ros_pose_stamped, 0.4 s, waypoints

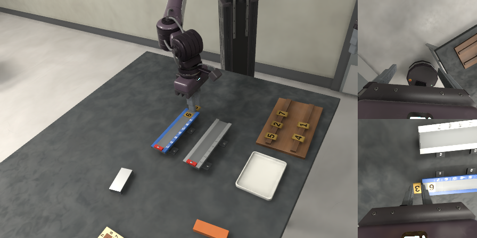R 501 -296 42, 0 0 -100, 75 -66 0, 19. L 494 229 148, 0 0 -100, 19 -98 0, 110. Camera 1165 -338 603, -74 -2 -68, 10 98 -14
right_pose: {position: {x: 0.5015, y: -0.2959, z: 0.0421}, orientation: {x: 0.911, y: 0.411, z: -0.002, w: 0.000}}
right_gripper: {position: 0.0192}
left_pose: {position: {x: 0.4940, y: 0.2287, z: 0.1485}, orientation: {x: -0.995, y: -0.098, z: -0.002, w: 0.000}}
left_gripper: {position: 0.1100}

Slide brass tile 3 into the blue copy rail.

right_pose: {position: {x: 0.5044, y: -0.2980, z: 0.0422}, orientation: {x: 0.910, y: 0.415, z: -0.002, w: 0.000}}
right_gripper: {position: 0.0143}
left_pose: {position: {x: 0.4942, y: 0.2286, z: 0.1483}, orientation: {x: -0.995, y: -0.098, z: -0.001, w: 0.000}}
